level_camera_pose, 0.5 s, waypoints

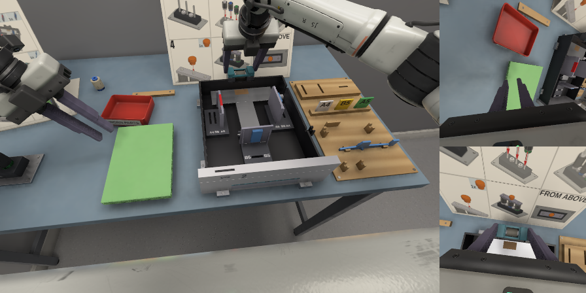R 65 366 548, -5 90 43, 99 0 11, 83. L -277 359 288, 42 90 5, 81 -40 43, 24. Base. Head -6 56. Camera 444, 0 83 56, 100 0 0
R516592387495590543599500511083 L431590322542590505581460543024 B500500500 E500500

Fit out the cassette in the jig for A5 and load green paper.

R516594387495591542599500511073 L431590322542590505581460544024
